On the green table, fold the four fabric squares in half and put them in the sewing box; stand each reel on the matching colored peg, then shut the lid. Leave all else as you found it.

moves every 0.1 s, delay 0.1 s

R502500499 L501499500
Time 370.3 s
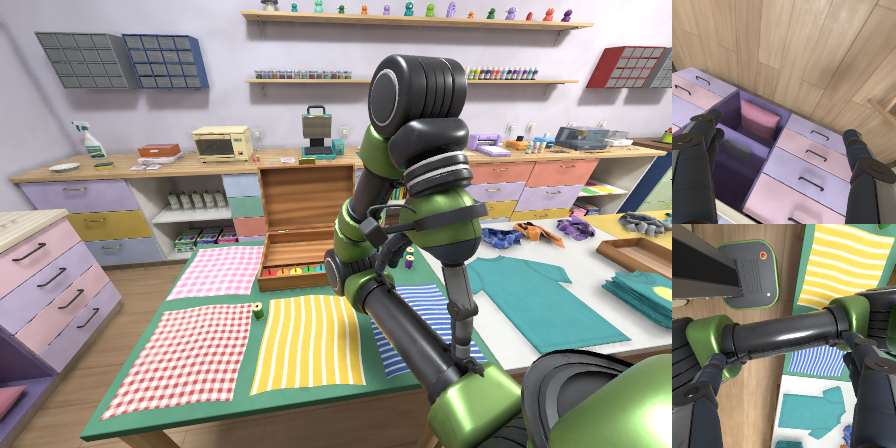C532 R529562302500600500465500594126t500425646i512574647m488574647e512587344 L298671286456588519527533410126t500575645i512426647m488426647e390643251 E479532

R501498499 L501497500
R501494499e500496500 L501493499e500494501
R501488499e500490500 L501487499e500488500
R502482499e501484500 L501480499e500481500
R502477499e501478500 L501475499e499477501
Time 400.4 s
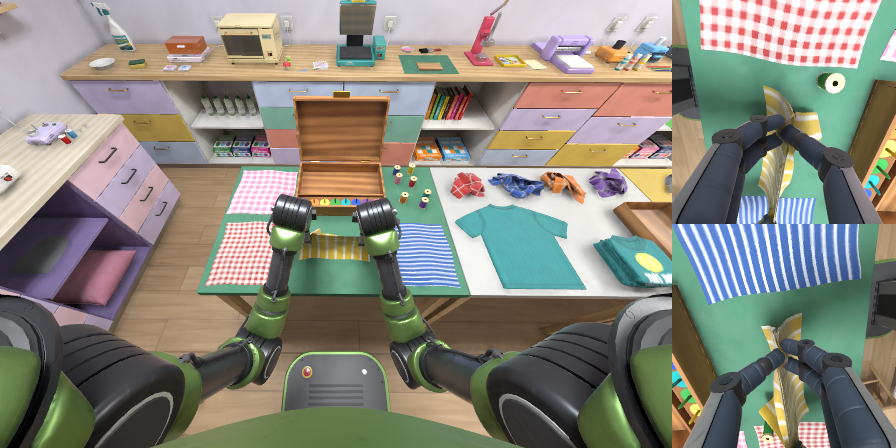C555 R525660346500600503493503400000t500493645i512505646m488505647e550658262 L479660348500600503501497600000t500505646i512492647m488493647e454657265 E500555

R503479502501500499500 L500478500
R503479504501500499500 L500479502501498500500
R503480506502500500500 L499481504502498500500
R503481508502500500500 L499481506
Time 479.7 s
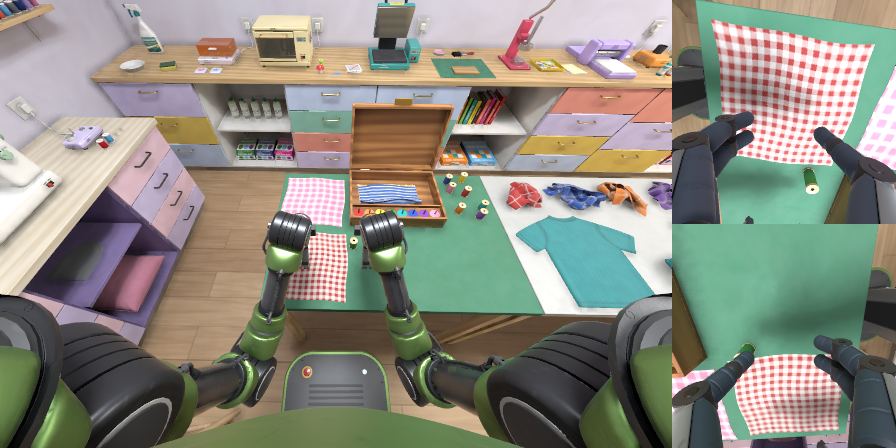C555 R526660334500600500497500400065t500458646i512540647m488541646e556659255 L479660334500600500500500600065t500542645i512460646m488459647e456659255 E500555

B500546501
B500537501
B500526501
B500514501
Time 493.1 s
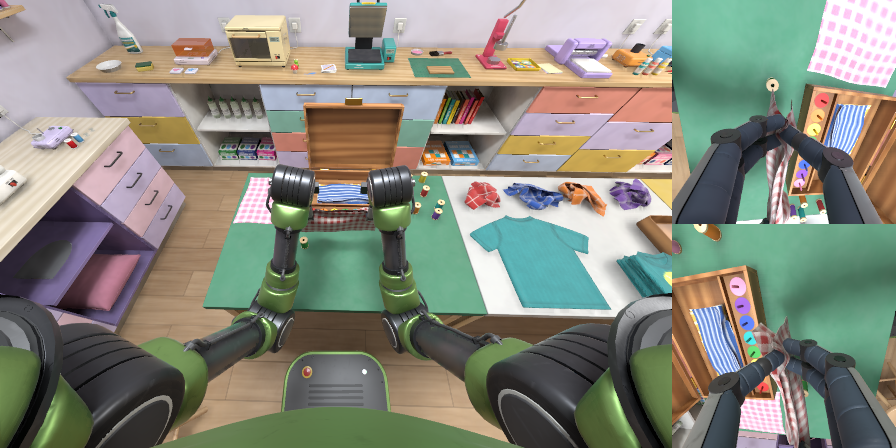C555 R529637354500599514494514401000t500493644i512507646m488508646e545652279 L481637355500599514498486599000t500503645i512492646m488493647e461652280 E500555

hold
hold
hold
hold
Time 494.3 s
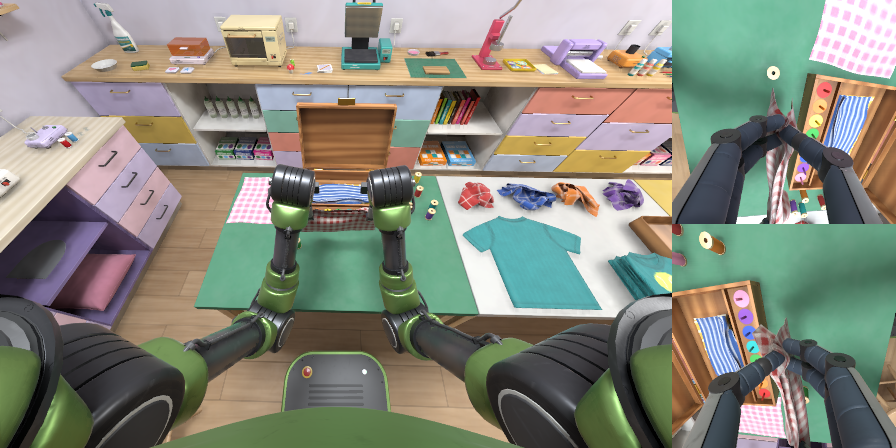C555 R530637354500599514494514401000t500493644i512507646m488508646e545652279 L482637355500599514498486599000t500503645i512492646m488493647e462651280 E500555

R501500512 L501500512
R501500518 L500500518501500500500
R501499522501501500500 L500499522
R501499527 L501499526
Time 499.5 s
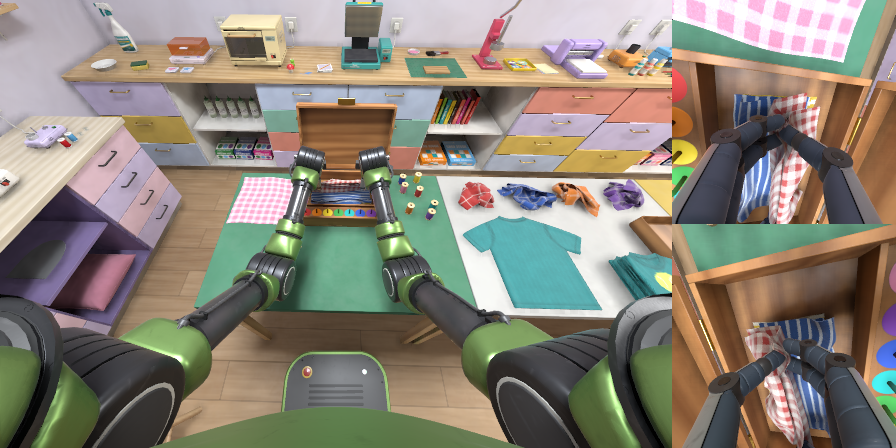C555 R532668411500598518491518402000t500493644i512507646m488508646e546638302 L484668412500598518499482598000t500503645i512492646m488493647e463637303 E500555

R500508489499500500500 L499508489498500500500
R500508489498500500500 L499508489
R500508489 L499508489498500500500
R500507490498500500500 L500508489
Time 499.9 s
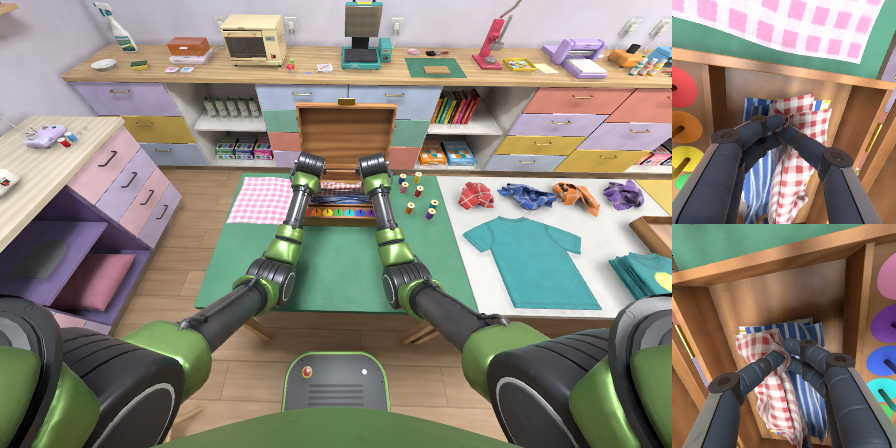C555 R532671408500599516491516402000t500493644i512507646m488508646e546641299 L484671409500599516499484599000t500503645i512492646m488493647e462639301 E500555

R500507490 L500507490498500500500
R500505492 L500505492
R500503494499500500500 L500503495
R500501497
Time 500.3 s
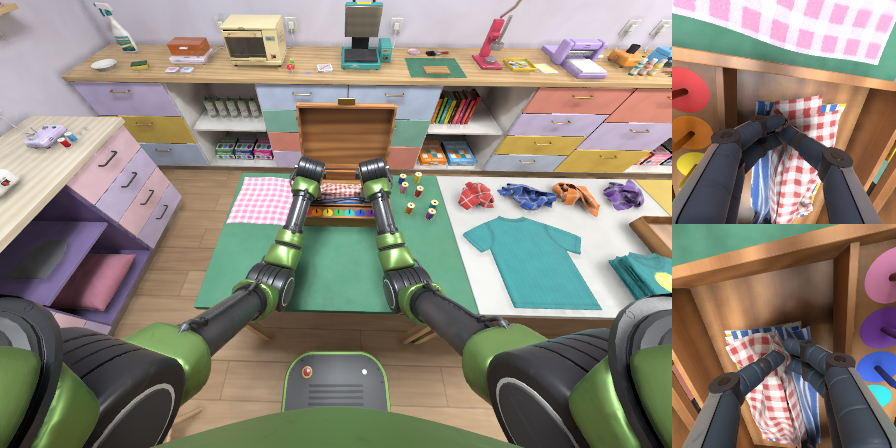C555 R532674404500599514491514401000t500493644i512507646m488508646e546642296 L484674405500599514499486599000t500503645i512492646m488493647e462641298 E500555

L500500498
hold
hold
hold
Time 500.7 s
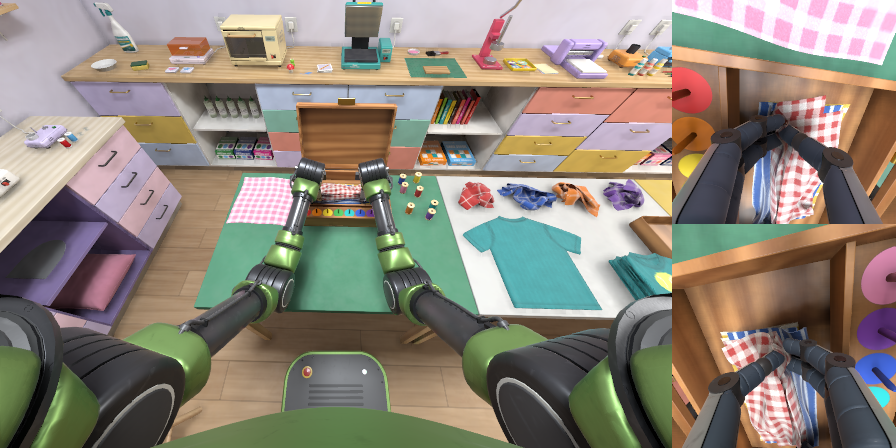C555 R532674404500599514491514401000t500493644i512507646m488508646e546643296 L484675405500599514499486599000t500503645i512492646m488493647e462641298 E500555

Ri500475486
Rt500524485i500481489m500480489 Lt500476484i500519490m500521489
Rt500506495i500496496m500495496 Lt500495495i500504497m500505496
Rt500490501i500510500m500509500 Lt500514500i500491500m500490499
Rt500486502i500513501m500512501 Lt500518501i500487501m500487500
Rt500484503i500515502m500514501 Lt500519501i500486501m500485501
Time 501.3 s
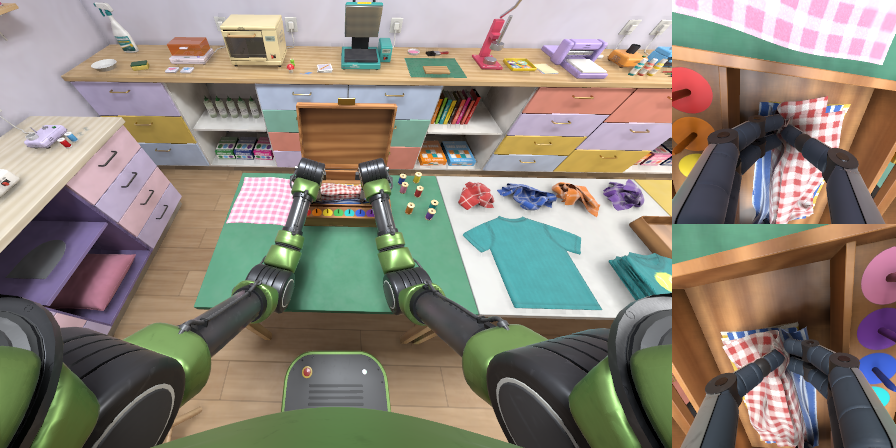C555 R532674404500599514491514401010t500486644i512513646m488513646e546643296 L484675405500599514499486599009t500513645i512486646m488487646e462641298 E500555

Rt500492501i500508501m500508501 Lt500509501i500493501m500492501
Rt500498500i500502500m500502500 Lt500502500m500498500
Li500501500m500501500
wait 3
R500497498 L499497499
R500494498 L499494498
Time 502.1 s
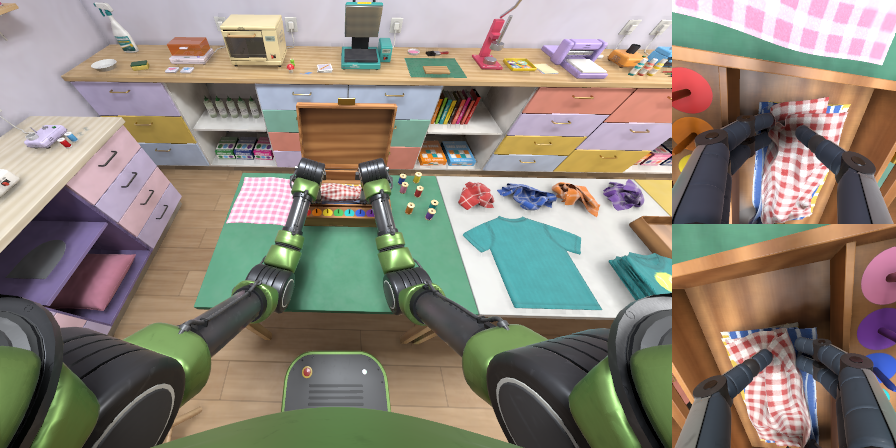C555 R532674404500599514491514401024t500479646i512520646m488520647e546643296 L484675405500599514499486599024t500521645i512480646m488480646e462641298 E500555

R500489497 L499489497
R500485497 L499485496
R500482496 L499481496
R500480496 L500480496
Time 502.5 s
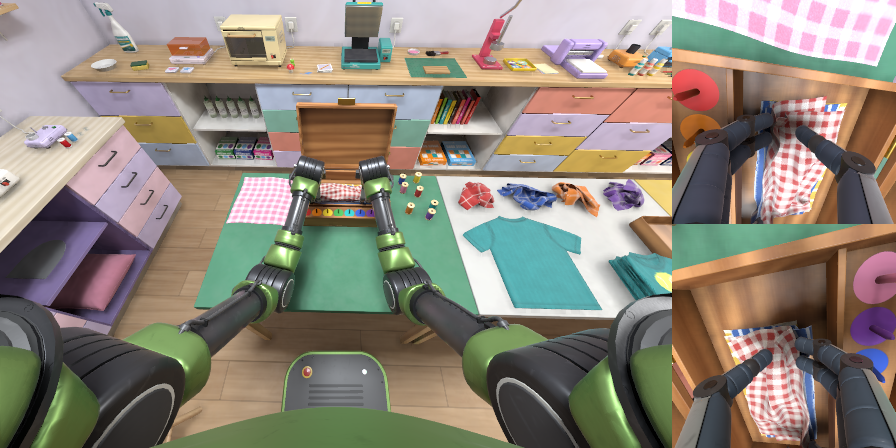C555 R532671403500599514491514401024t500479646i512520646m488520647e546642296 L484671404500599514499486599024t500521645i512480646m488480646e462641298 E500555

R501480496 L500480496
R501481496 L500481496
R501482496 L499481497
R500482497 L499483497
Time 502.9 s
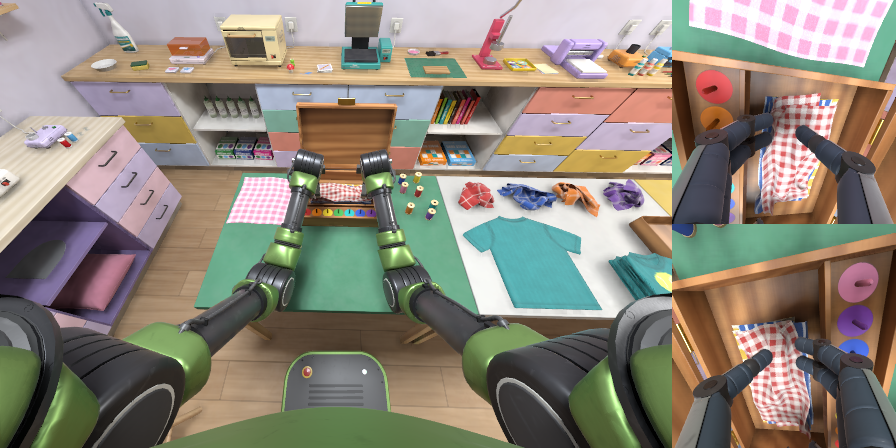C555 R532664402500599514491514401024t500479646i512520646m488520647e546642297 L483665403500599514499486599024t500521645i512480646m488480646e462640299 E500555

R500486497 L500486497
R500490498 L500490497
R500495498
hold
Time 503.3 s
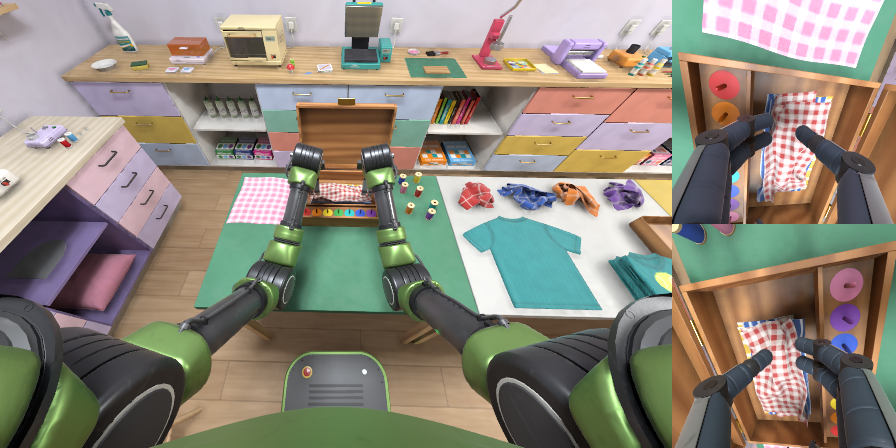C555 R532659401500599514491514401024t500479646i512520646m488520647e546641298 L483659402500599514499486599024t500521645i512480646m488480646e462640300 E500555

hold
R500500500t500505500i500496500m500496500 L500500501t500496500i500504500m500504500
R500501502m500495500 L500501503499500500500t500495500i500505500
R499502505499500500500t500505500i500496500m500495500 L500502506m500505500
R499504508498500500500t500505500i500495500m500495500 L501504509498500500500t500495500i500505500m500505500
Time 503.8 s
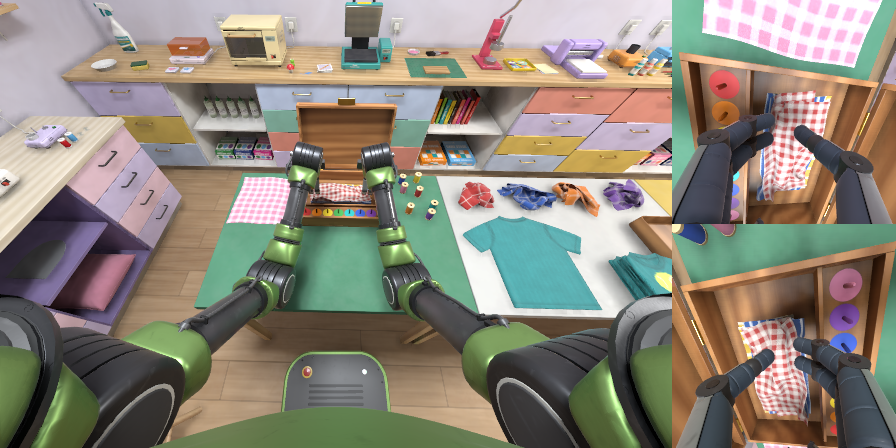C555 R532659402500599514491514401018t500482646i512518646m488517647e546641299 L483659403500599514499486599019t500519645i512483646m488483646e462639300 E500555

R498505510497499500500t500505500m500495500 L501505512497500500500t500495500i500505500m500505500
R498506510497499500500i500495500m500496500 L501505514497500500500t500499500i500501500m500501500
R498505511t500504498i500498499m500497499 L501505514497500500500t500492497i500506498m500506498
R499505511498500500500t500510496i500493497m500492497 L501505514497500500500t500498500i500502500m500502500
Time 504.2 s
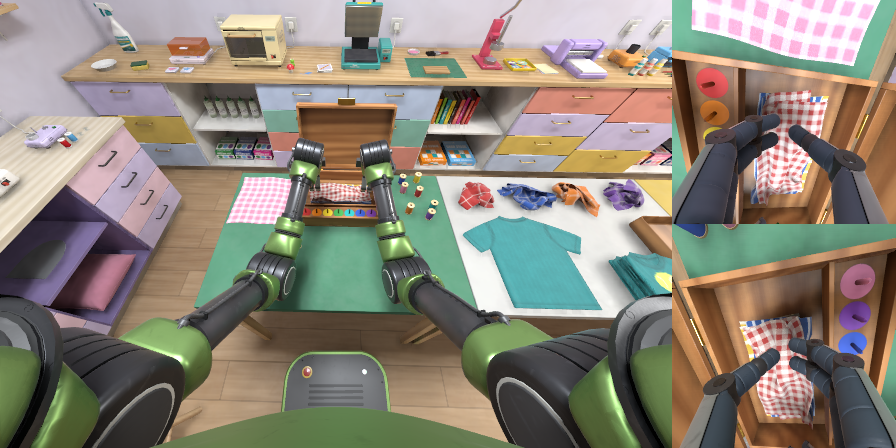C555 R531661406500600510492510401007t500488646i512512646m488512647e545637303 L484662408500600510499490600009t500514645i512487646m488487646e463634306 E500555

R498506511497500500500t500500501i500499500m500499500 L502505514497500500500t500492497i500506498m500506498
R498506511497500500500t500498502m500501501 L502506514497500500500t500486494i500511496m500511496
R498506510497499500500t500495502 L501506513497500500500t500498500i500502500m500502500
R498505510498499500500 L501505513497500500500t500506503i500496502m500496502
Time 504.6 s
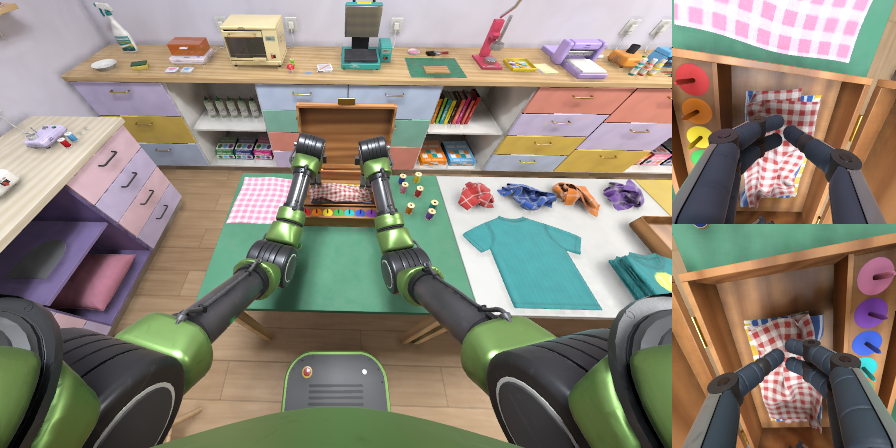C555 R531664410500600507492507401002t500491645i512510646m488509646e545634306 L484664412500600506499494600000t500505642i512493645m488493644e464630310 E500555

R498506511498499500500 L501505513497500500500
R498506511498500500500 L502506513
R498508510498500500500 L502507512498500500500
R498509509 L501509510
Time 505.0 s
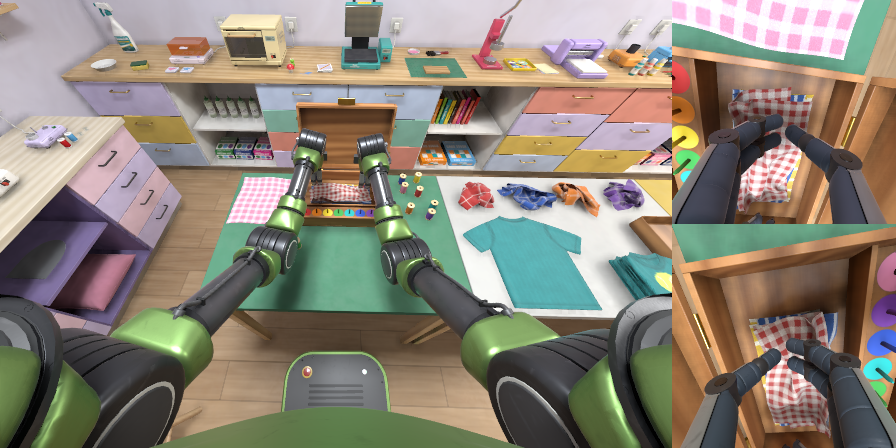C555 R530666414500600503493503400005t500488645i512511646m488510647e544628312 L485667418500600501499499600004t500511645i512490646m488490646e465622317 E500555

R498511508499500500500 L501510508
R499512507 L501512507t500501500
R499513505 L501513505
R499513504 L500513503
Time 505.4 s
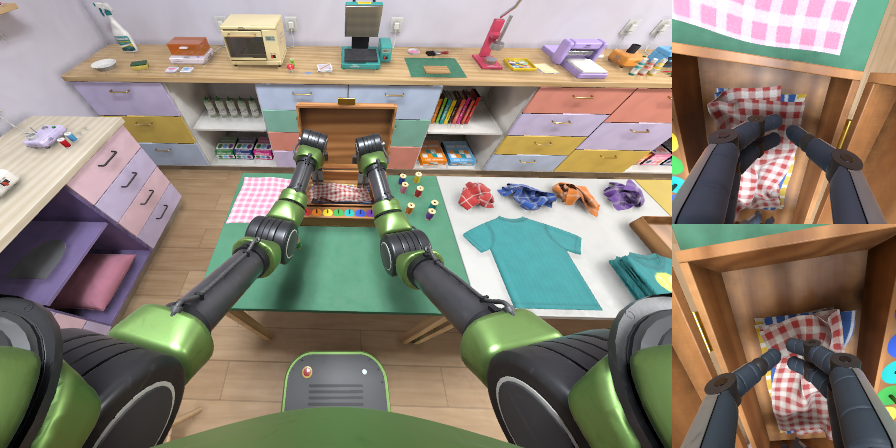C555 R530671418500600501493501400005t500488645i512511646m488510647e544625314 L486671422500600500499500600005t500511645i512490646m488490646e465617320 E500555

R499513502 L500513501
R499512500 L500512500
R500509499 L500509499
R500506498 L500505498
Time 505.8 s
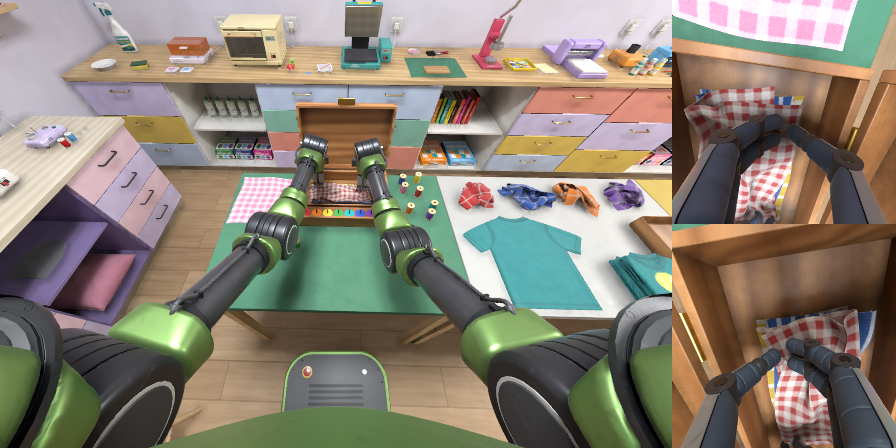C555 R529676419500600501493501400005t500488645i512511646m488510647e544625315 L486676423500600500499500600005t500512645i512490646m488490646e466616320 E500555

L500502498
hold
hold
hold
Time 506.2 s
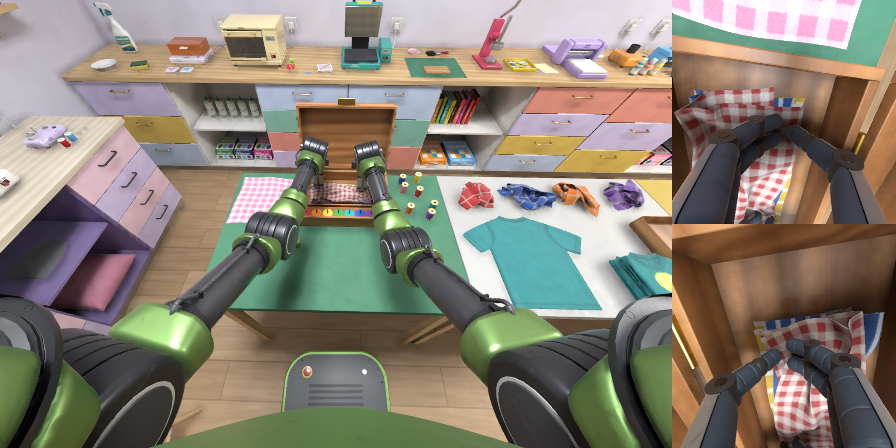C555 R529677419500600502493502400005t500488645i512511646m488510647e544625315 L486677423500600501499499600005t500512645i512490646m488490646e466617320 E500555

R500500499 L499500499
R500501499 L499501499
R500502499 L499502498t500500501
L500503498
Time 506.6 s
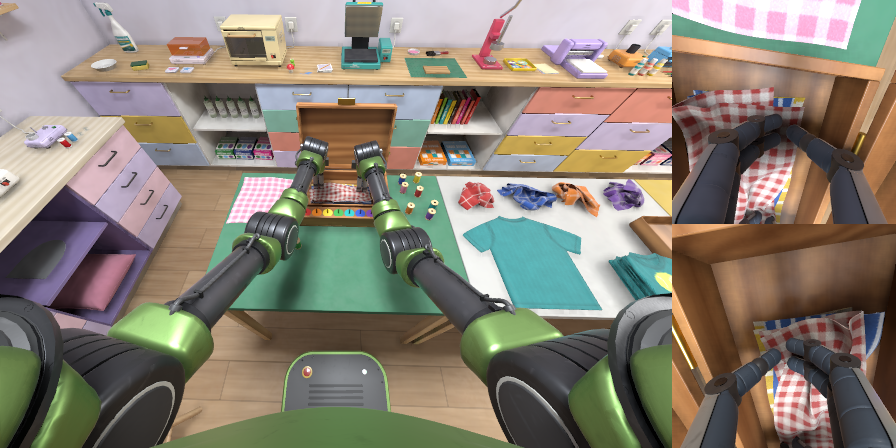C555 R529677419500600502493502400005t500488645i512511646m488510647e544625315 L486677423500600501499499600005t500511645i512490646m488490646e466617320 E500555

R500501499
L500501499
Lt500501500
Ri500500501
hold
Lt500502500
Rm500501500 L499500498
